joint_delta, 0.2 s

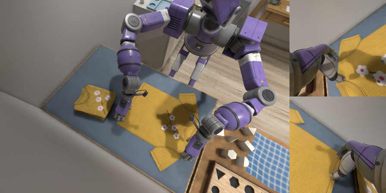R joints -41 145 60 77 76 -44 54, 699 -196 39, 0 0 -100, 100 0 0, 64, tips 15 7 125, 21 87 125, 4 86 125, -12 88 122. L joints 115 37 -79 77 56 -64 45, 698 181 39, 0 0 -100, -100 0 0, 65, tips 15 -7 125, 21 -87 126, 4 -87 125, -12 -87 122. Torso joints 284. Base. Camera 844 -18 785, -37 -17 -92, -49 87 3

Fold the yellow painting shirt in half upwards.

R494501498498495505505501t500500500i500500500m500499500r500500500 L494499499498496505502501t500501500i500500500m500501500r500500500
